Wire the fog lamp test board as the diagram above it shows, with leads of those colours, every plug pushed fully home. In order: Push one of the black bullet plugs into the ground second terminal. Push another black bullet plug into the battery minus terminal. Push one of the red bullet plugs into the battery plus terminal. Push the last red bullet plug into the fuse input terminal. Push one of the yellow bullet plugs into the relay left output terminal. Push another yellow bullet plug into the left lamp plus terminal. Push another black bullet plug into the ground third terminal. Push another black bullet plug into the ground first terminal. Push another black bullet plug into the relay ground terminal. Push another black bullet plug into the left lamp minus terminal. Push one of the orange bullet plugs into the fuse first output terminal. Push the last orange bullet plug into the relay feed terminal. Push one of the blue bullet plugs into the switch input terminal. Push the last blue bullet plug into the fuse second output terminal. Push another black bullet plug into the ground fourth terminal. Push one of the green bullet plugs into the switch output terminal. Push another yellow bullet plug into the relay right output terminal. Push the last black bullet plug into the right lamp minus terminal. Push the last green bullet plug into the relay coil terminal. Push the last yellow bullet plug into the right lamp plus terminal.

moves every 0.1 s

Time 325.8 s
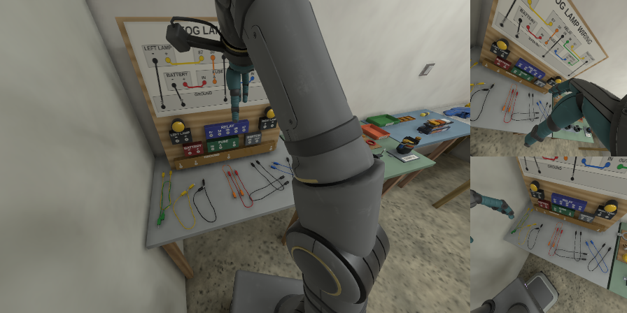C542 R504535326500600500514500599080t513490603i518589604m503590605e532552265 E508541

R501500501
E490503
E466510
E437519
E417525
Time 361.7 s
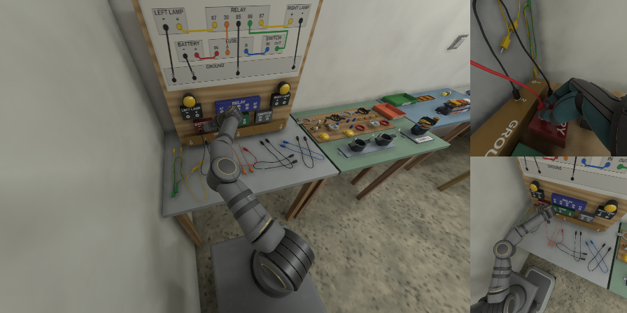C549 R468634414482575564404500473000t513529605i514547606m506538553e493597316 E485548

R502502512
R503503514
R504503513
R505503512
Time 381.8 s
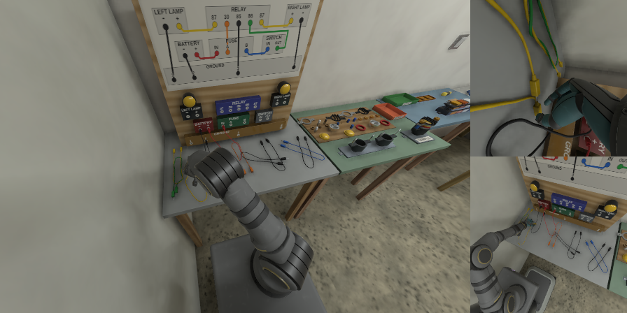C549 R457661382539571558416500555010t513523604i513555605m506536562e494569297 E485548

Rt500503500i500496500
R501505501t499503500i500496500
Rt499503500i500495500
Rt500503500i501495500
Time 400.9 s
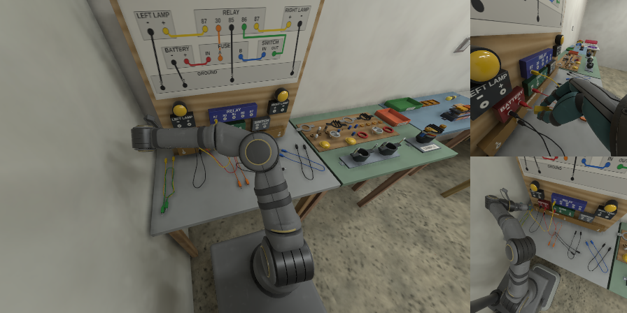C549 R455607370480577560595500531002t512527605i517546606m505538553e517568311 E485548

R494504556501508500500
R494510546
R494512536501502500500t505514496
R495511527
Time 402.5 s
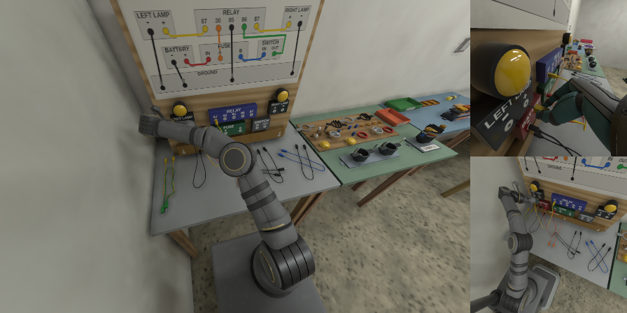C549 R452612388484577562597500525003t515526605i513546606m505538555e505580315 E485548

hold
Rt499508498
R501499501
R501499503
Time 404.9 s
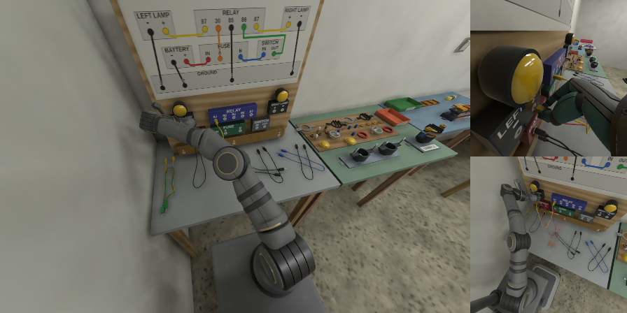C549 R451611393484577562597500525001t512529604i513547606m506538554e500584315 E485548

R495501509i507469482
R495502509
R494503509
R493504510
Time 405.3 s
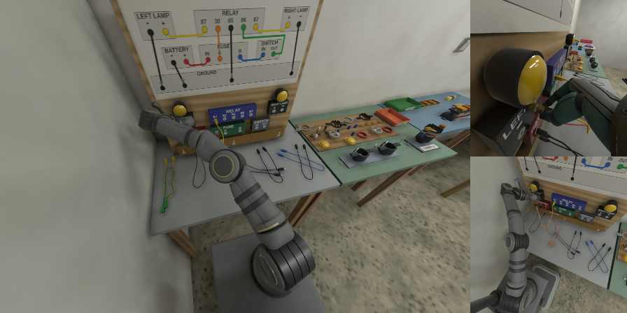C549 R450611394484577562597500525000t509530604i513548606m505538553e497586315 E485548

R493504510
hold
hold
hold
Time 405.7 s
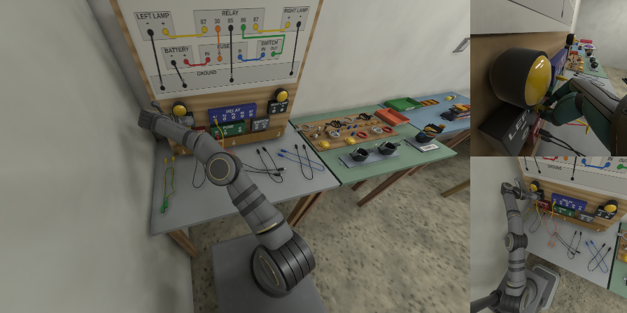C549 R449611395485577562597500524000t509531604i513549607m505538553e495588314 E485548

hold
hold
hold
R498503504t505519492i505476489
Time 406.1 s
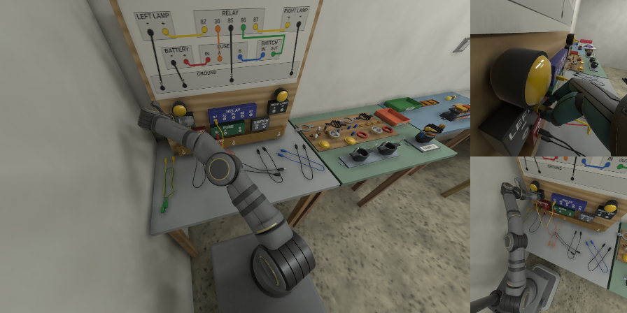C549 R449611395485577562597500524000t509531604i513549607m505538553e494588314 E485548

R500503502t501506498i501492498
R502502500t500499500i500501500
R503502500t500498500
R503502499t500498500i500501499
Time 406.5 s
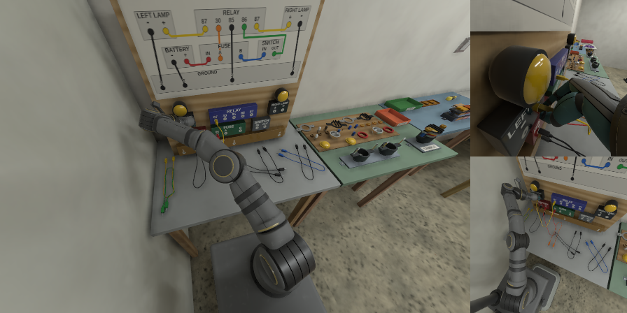C549 R450611395484577562597500525003t509529604i513551607m505538553e498586314 E485548

R503500498t500498500i500502500
R503497494500499500500t501494500i499507499m500500502
R503494489500498500500t503487500i500511499m500499504
R505490480499496500500t503484501i500513499m500498505
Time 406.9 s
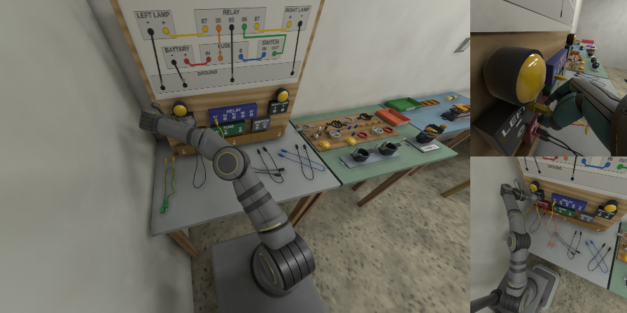C549 R450611392483576562596500526016t511520604i513559606m505537556e500583315 E485548

R506486471500494500500t502486500i500513499m500499505
R507485463500489501500t501493500m500500505
R506487458501484501500i500504500m500501504
R505494460502480501500
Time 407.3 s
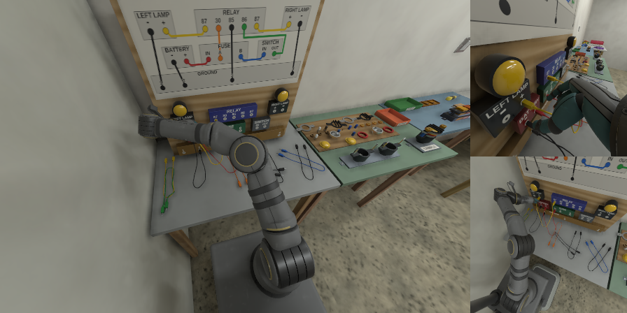C549 R452606381475576560592500538030t512510604i513569605m505537561e511573314 E485548

R503501464503478501500
R500507470503476502500
R499510475503476502500e537482489
R498512478503475503500
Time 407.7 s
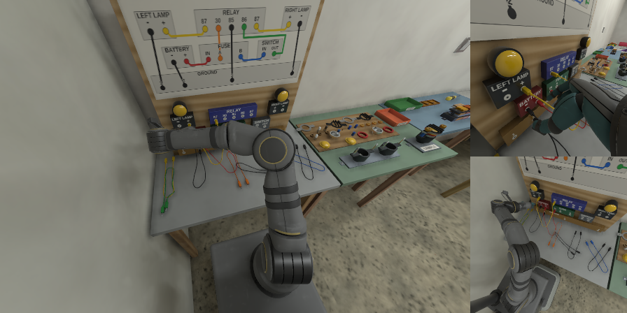C549 R451608371459573555580500561031t512510604i513569605m505537562e524564309 E485548

R498513481504475503500
R498514482503475504500
R497515483503475504500
R497516484502475504500
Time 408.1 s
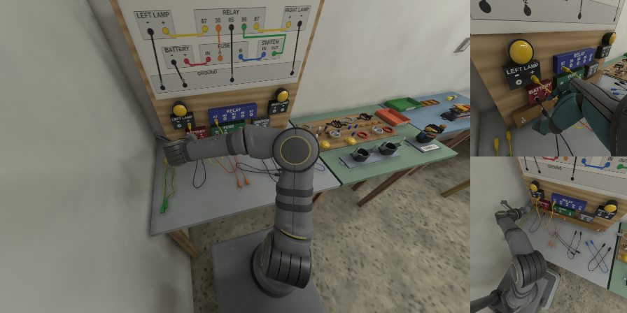C549 R449612365442569544560500580031t512510604i513569605m505537562e534560306 E485548

R496516485502475504500e529501498
R496515485502475504500e529505501
R496514486501474503500
R495514486501474502500
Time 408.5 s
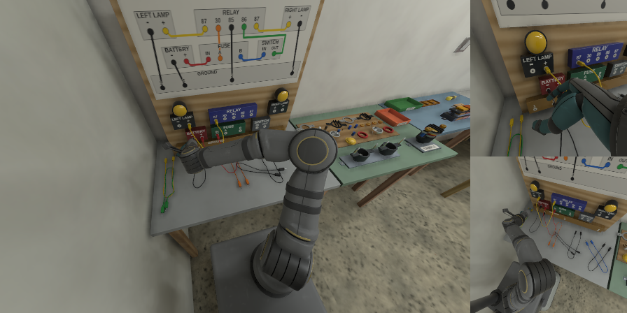C549 R447617360430566527536500593031t512510604i513569605m505537562e543561306 E485548

R494513486500474502500
R494513486500474501500
R493513485500475500500
R493513485500475499500
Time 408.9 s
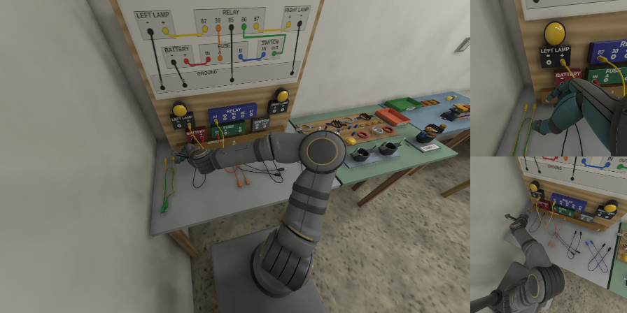C549 R445622355424565507509500600031t512510604i513569605m505537562e550564307 E485548

R492512485500475499500
R492512486500474498500
R491511486500474498500
R491511486500474497500
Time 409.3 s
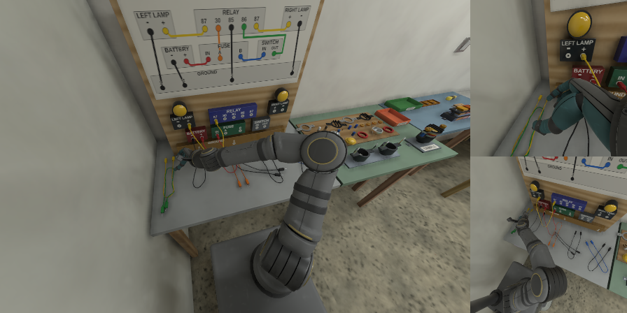C549 R442626349427567486481500598031t512510604i513569605m505537562e552566308 E485548

R490511485500475497500
R489510485501475496500
R489510485502475496500
R489508485503475496500
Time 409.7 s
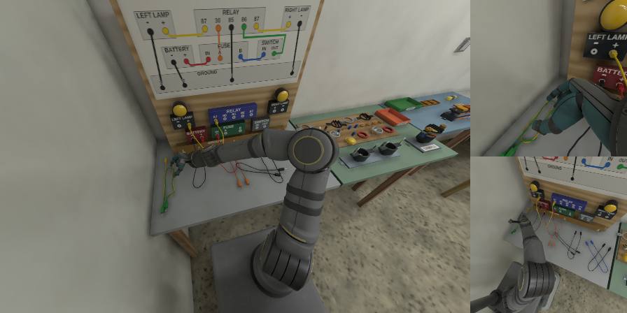C549 R439629344436570468454500589031t512510604i513569605m505537562e544560305 E485548

R490508484503475496500
R490508484503475495500
R489509483504475495500
R488509483505475495500
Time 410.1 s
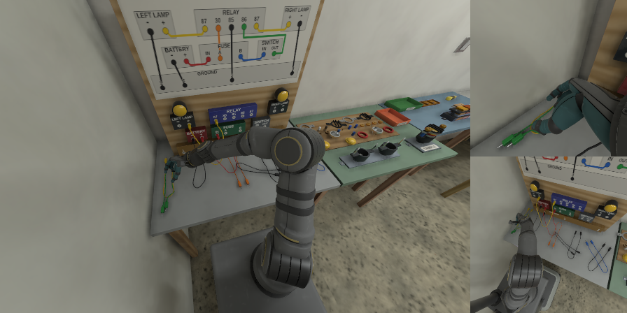C549 R436632338451574455432499573031t512510604i513569605m505537562e535559304 E485548

R488510483505476495500
R489510484505476495500
R489510483505476496500
R489510484506475496500
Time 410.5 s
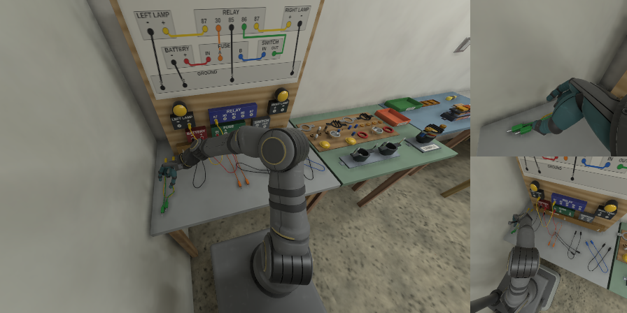C549 R432636332468579448415500553031t512510604i513569605m505537562e528561307 E485548

R488510483506475497500
R488511484506475497500
R489512484506476498500
R489514484506476498500
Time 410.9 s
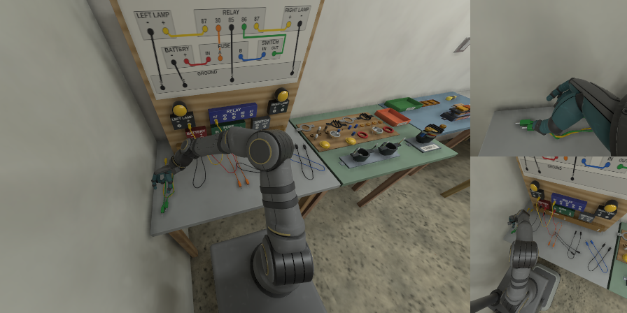C549 R429639327485584447404500528031t512510604i513569605m505537562e522565310 E485548

R490515484507476499500
R491518486506475499500
R492522488506475500500
R495529493504477500500
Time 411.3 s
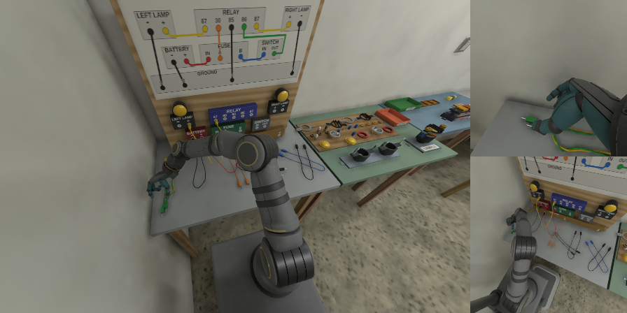C549 R426646323499587451400500501031t512510604i513569605m505537562e516571314 E485548

R497533498503481500500
R500531501502486500500
R500525502501490500500
R501516501501494500500
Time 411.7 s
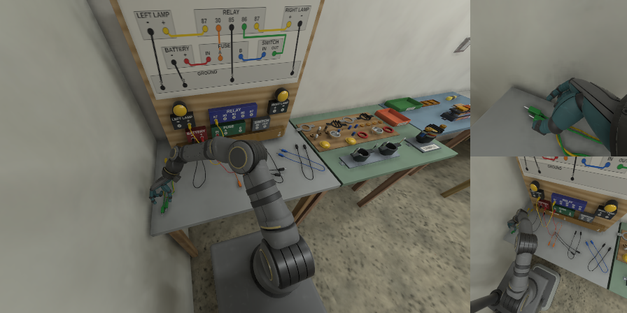C549 R426654323507588453401500485031t512510604i513569605m505537562e511580318 E485548

R501508501
hold
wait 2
R499499499t500504500i500497500
R498499498t500506500i500492500
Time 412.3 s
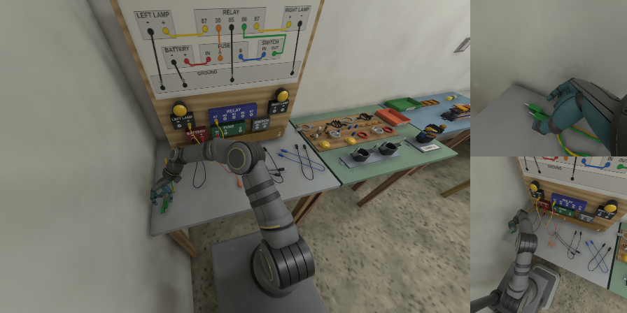C549 R426657323508588454401500483030t512510604i513569605m505537562e510582319 E485548

R496500495500499501500i500490500
R494501493t500504500i500495500
R492502490t500504500i500496500
R491504489500499500500
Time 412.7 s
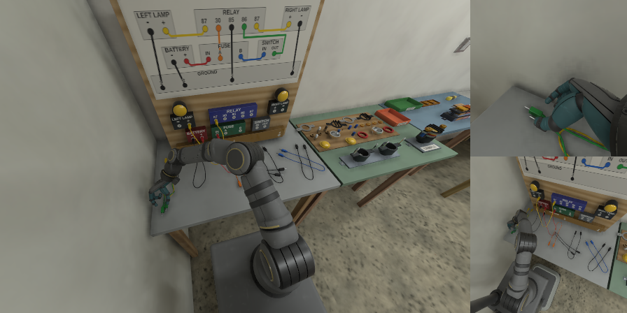C549 R424657321508588454402499482020t512516604i513561605m505537562e508582318 E485548

R492507491500499500500t500501500i500499500
R495511494t501506499i501492498
R498510497t500501500i500499500
R500508499t500503500i500496500
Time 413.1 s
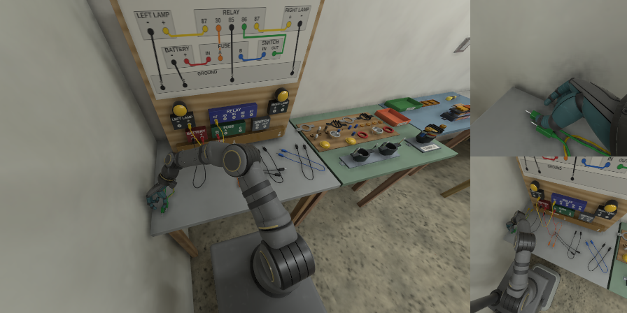C549 R422660318508588454402500481013t513520604i513555605m505537562e506584318 E485548

R503504500t500499501i500503501
R505503501
R507502501i500503500
R508501502
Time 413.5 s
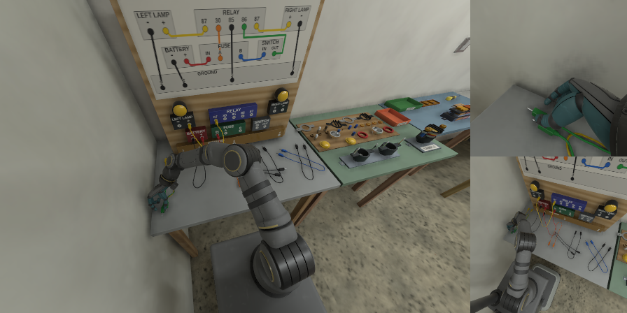C549 R423661318508588454402500481014t513520605i513558606m505537562e507584319 E485548

R506502501t499499500
R503503501
R500504500t499499500
R498504500
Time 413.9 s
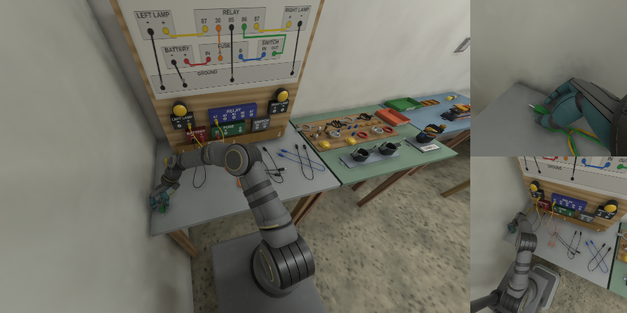C549 R424662319508588454402500481015t514520605i513559605m505537562e508584319 E485548

R498503500t498499500
R498503500
Rt496500500
hold
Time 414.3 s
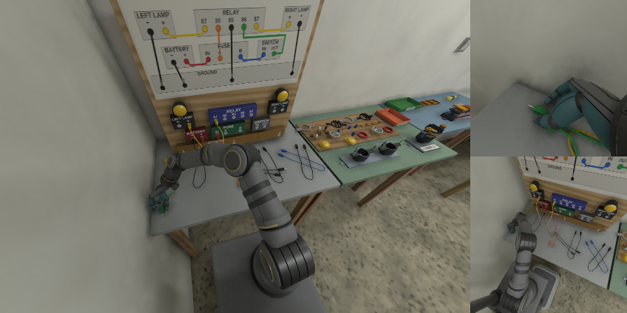C549 R423663319508588454402500481017t515518605i513559605m505537562e507585319 E485548

Rt495502499
hold
Rt494502499
Rt494503500
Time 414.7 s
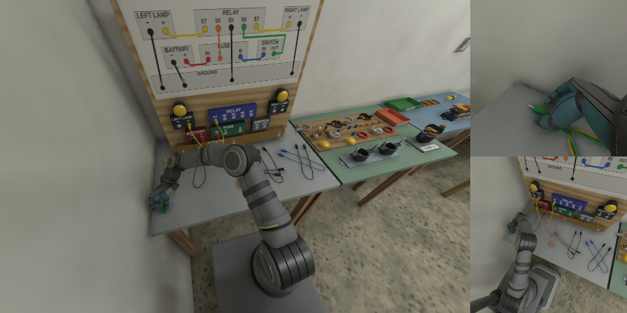C549 R423663319509588454402500481017t515518604i513559605m505537562e507585319 E485548

Rt497504500i500495500
hold
Rt498505500i500495500
Rt497505500i500495500
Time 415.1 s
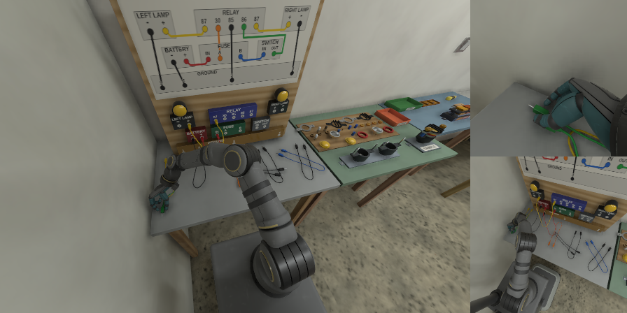C549 R423663319509588454402500481014t516519605i513554605m505537562e507585319 E485548

Rt497506500i500495500
Rt497506500i500495500
Rt497501500i501494500
Rt497501499i501494500
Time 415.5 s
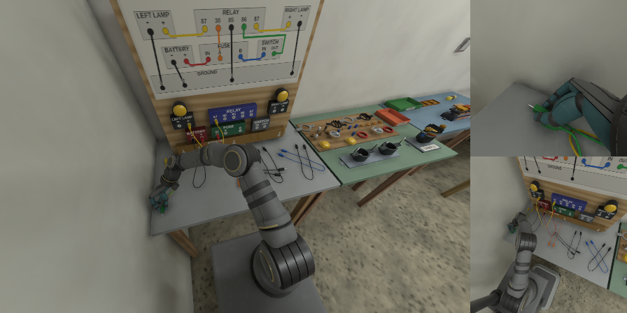C549 R423663319509588454402500481008t516522605i513548606m505537562e507585319 E485548

Ri501494499
Rt497506499i500497499
Rt498511498i501495497m500500499
Rt498516496i501491496m500500497
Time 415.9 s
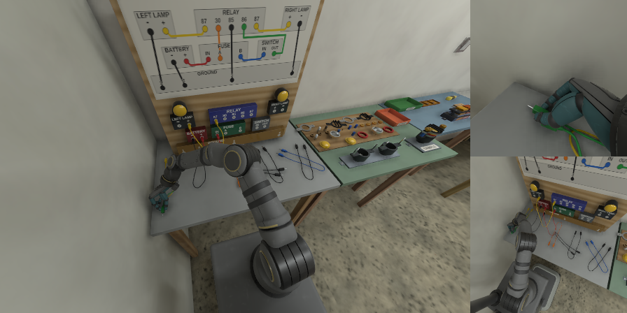C549 R423663319509588454402500481005t516523605i514545605m505537562e507585319 E485548

Ri502489495
Rm500500497
Rm500500497
hold
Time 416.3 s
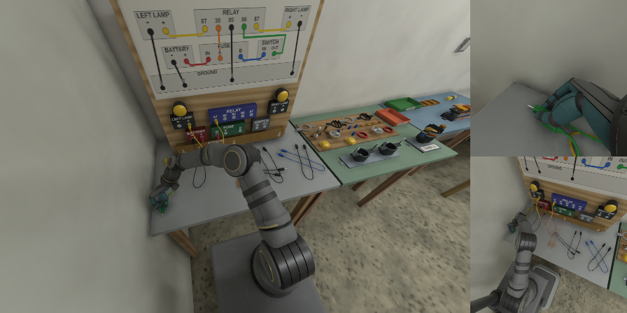C549 R423663319509588454402500481003t515525605i514545605m505537557e507585319 E485548

Rm500500497
hold
R500500500
R501495499m500500498
R503489497
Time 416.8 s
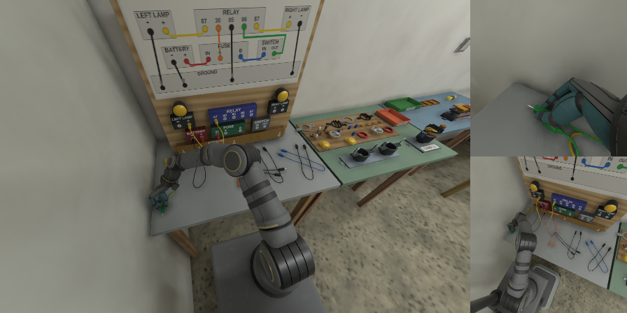C549 R423662319508588454402500481003t515525604i514545605m505537554e507585319 E485548

R508480494t499510497i501491496m500501498
R516474491500499500500t500507498i500494498
R530478489t500505499i500495499m500500501
R544486487t501506499i501494498
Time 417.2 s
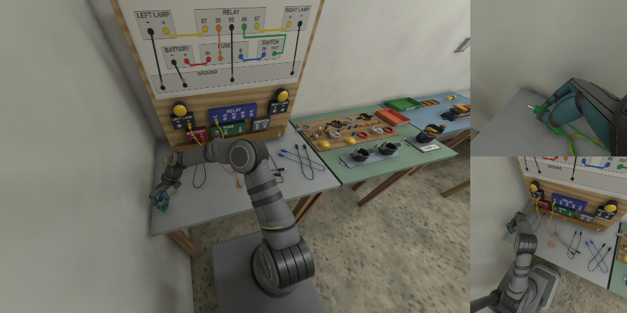C549 R429656316509589454402500481004t514525604i514546606m505538554e511578317 E485548

R554496485499499500500t501507498i501492497
R559502486499498500500t501509498i502491497
R561505488t501510497i502491496m500500499
R562506491500498499500t501511497i502490496
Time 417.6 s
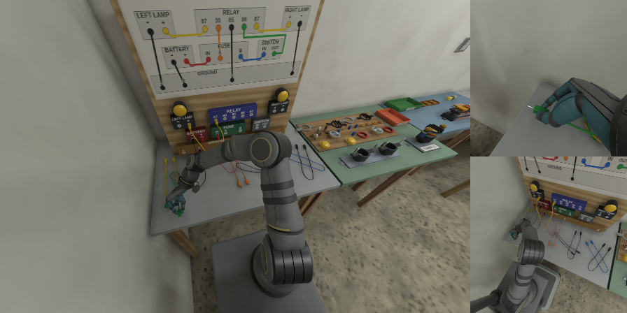C549 R447656311509588454402499480003t515525605i514545605m505538554e524571315 E485548

R563505495500498499500t501512496i501488495e534482488
R563505498
R562504502499498500500m500500499
R562504505499497500500i502488495
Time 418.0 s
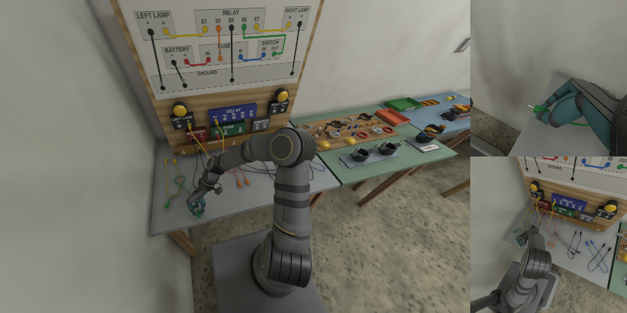C549 R464658311510589455402500478003t515526604i514545605m505537553e535565312 E485548

R562503508
R562502510
R562501512500498499500
R561501513
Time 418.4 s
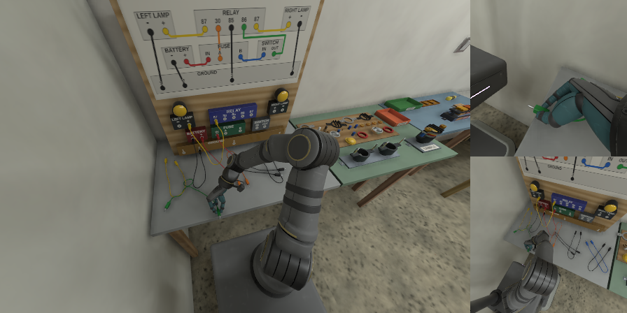C549 R486659314511588455403499476003t515526604i514545605m505538553e544563307 E485548

R561501514500497499500
R561501515
R560501516500498500500
R560501517500498500500
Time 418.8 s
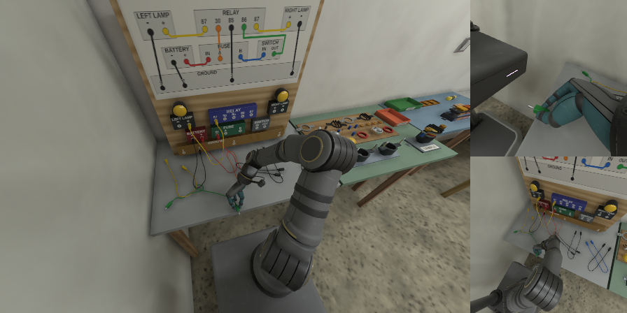C549 R505659319512589455403499474003t515526604i514545605m505538553e551562304 E485548

R560501517500498500500
R560500518499497499500t502510497i502490496
R560500519t502509498i502491497
R559500520500497499500t502510498i502490496
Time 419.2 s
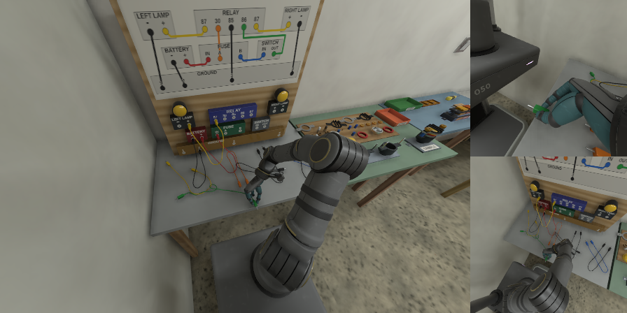C549 R524659324513588455404499472003t515526604i514545605m505538553e556564303 E485548

R559499521t501512497i502488495
R558499521500497500500t501510497i501489495
R557499522t501509497i501491496
R555499522500497500500t501511497i502490496
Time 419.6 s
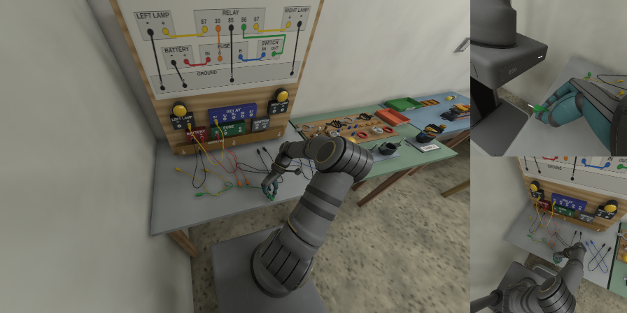C549 R543659331514588455405499469003t516525604i514545605m505537553e562567304 E485548

R551498521500497499500t501512497i502489496
R547499519t500511497i501490496
R540501517500498499500t500506498i500493497
R535504515t500504499i501495498m500500501
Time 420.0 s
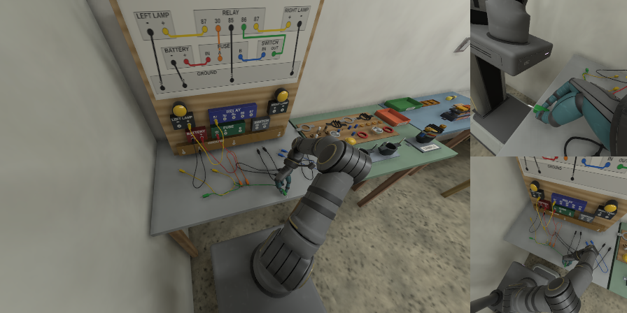C549 R557659337515588456406500467003t515525604i514546605m505537553e566573306 E485548

R525508512m500500502
R517512509500499500500
R509513506
R505512504
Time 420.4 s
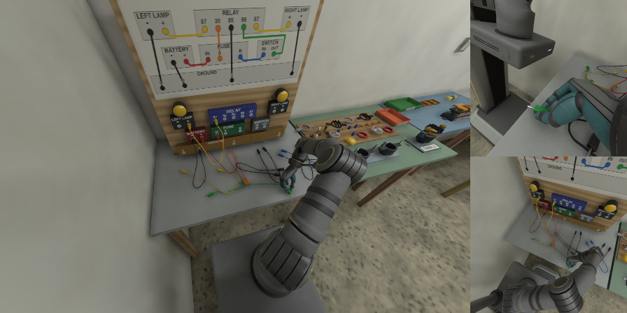C549 R563663340515588456406499466004t515525605i514546605m505537554e568578309 E485548

hold
R501504501
Rt501506499i500494498m500500501
Rt501507498i501492497
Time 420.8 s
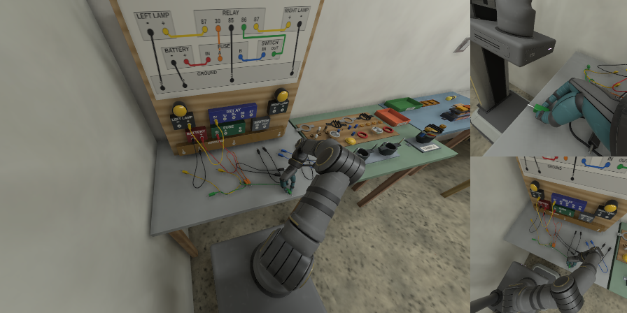C549 R564664340516588456406499466003t515526604i514546605m505537555e568580310 E485548

Rt501508498i501491497m500500499
Rt501509498i502490497
R500501500t501504499i501495498m500500499
R500500500500500499500t500499500i500501500m500500501
R500499500
R499498500t500498500i500502500
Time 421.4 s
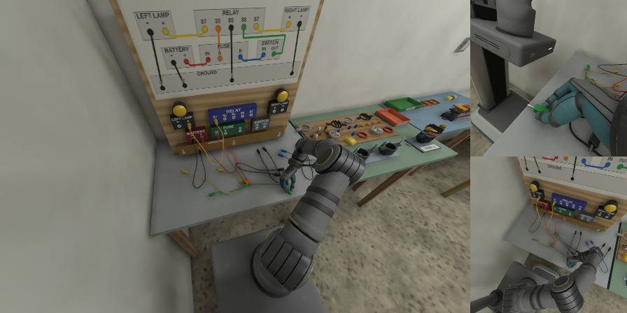C549 R563664340516588456406500465005t515525605i514547605m506537555e568579309 E485548

R499494500501501500500t500498500i499502500
R499489500501502500500t500497500i499503500
R500481501502504501500t499491500i499512500m500499502
R500472503502507501500t498487500i499518500m500499504
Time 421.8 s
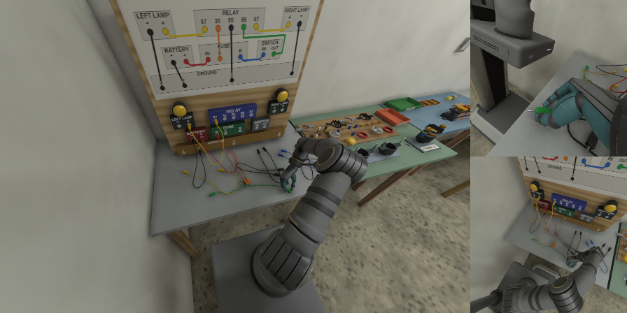C549 R563661340516589456406500467012t515520605i513552606m506537556e568577308 E485548

R501469507503512501500t499487500i500517500m500501503
R501472511502518500500t499493500m500500504
R502480514501522500500t499498500m500500504
R502487516499525500500
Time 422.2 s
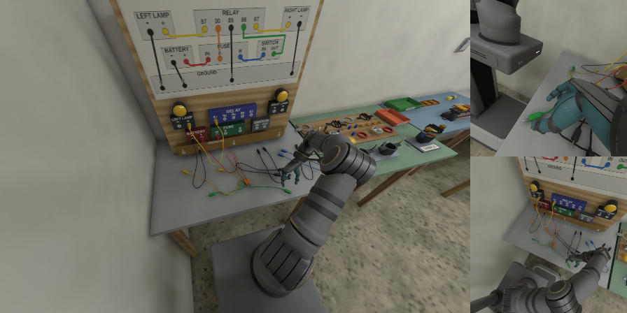C549 R563652343508590457401501483031t513509605i513569606m506537561e568573305 E485548

R502493517498526500500
R502496517498526501500
R502498517499526501500
R503499517499526500500
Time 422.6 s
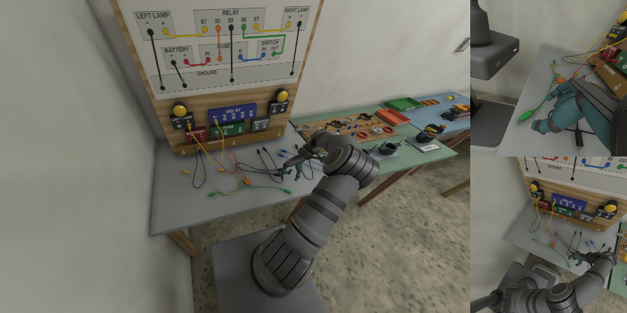C549 R564650348495589455401500511031t513509605i513569606m506537562e570574304 E485548

R502500516501526500500
R501500514503525499500
R500499512505525498500
R499498511507524497500
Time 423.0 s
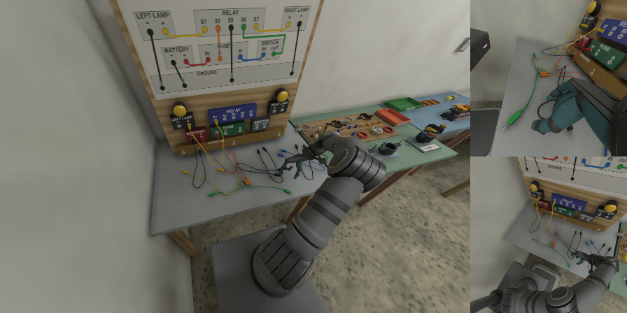C549 R564650353484590460408500538031t513509605i513569606m506537562e571572301 E485548

R498498509509524495500
R497498508510523494500
R496498506511522492500
R495498506512521491500
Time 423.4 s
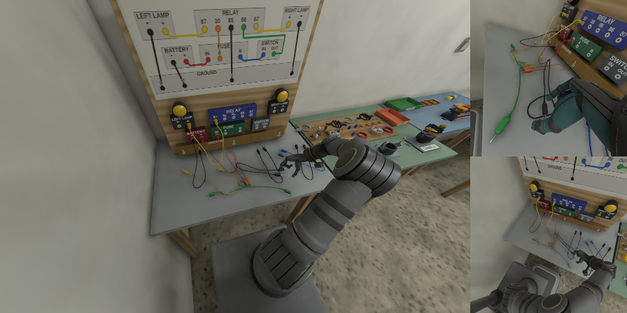C549 R563650356480594472419500558031t513509605i513569606m506537562e568565294 E485548

R494498505512520489500
R493498504512519488500
R493497503512519487500
R493498502512518486500
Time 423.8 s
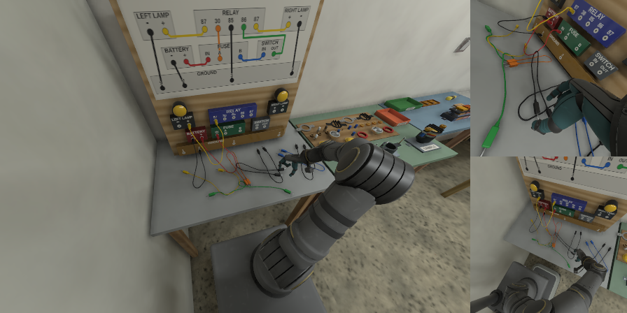C549 R561649358488599490435500576031t513509605i513569606m506537562e561557287 E485548

R492498502511517485500
R492498501511517483500
R491498501510516482500
R492499501509516482500
